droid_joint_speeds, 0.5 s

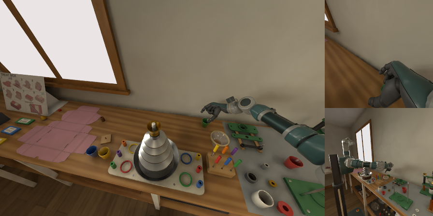R joints 79 45 -88 68 124 -46 -7, 659 -134 126, -22 52 -83, 92 40 1, 48, tips 15 4 125, 15 90 126, 6 43 74, -10 40 66, -22 39 59. Torso joints 677. Base. Camera 136 15 607, 73 18 -66, 23 -97 0

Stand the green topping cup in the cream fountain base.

[-0.19, -0.14, 0.11, -0.37, 0.07, 0.02, -0.16, 0.50, 0.000, 0.000, 0.000, 0.000, 0.000, 0.000, 0.000, 0.000, 0.000, 0.000, 0.000, 0.000, 0.000, 0.000, 0.000, 0.000, 0.000, 0.000, 0.000]
